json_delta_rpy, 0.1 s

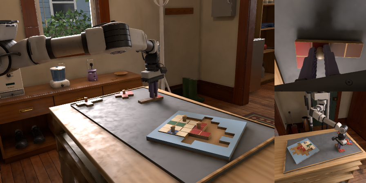R 846 1 37, 1 0 -100, -99 -16 -1, 14. Base. Camera 146 -862 382, 55 79 -28, 81 -59 -5

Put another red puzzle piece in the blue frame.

{"arm": {"position": {"x": -0.2, "y": -1.0, "z": 8.7}, "rotation": {"roll": 0.0, "pitch": 0.0, "yaw": 0.3}, "grip": 0.00}}
